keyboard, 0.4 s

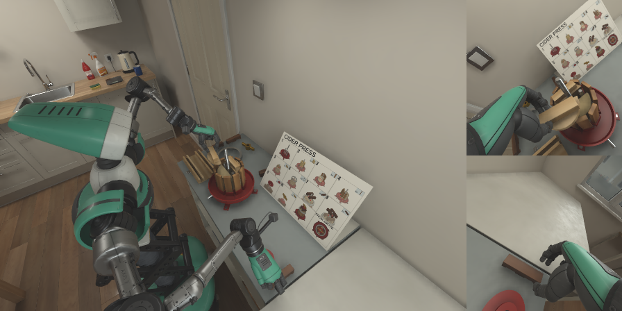R 44 767 277, 7 100 4, 51 0 -86, 44, tips 15 17 124, 24 76 125, 6 77 125, -10 40 66, -21 39 59. L -169 590 767, 4 100 -7, -93 2 -36, 18, tips 15 -30 124, 24 -63 125, 6 -63 125, -10 -43 56, -22 -42 51. Base. Camera 831, -7 64 76, 99 11 0

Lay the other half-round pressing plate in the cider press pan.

R> x1 L> d24 f21 s28 q8 x15
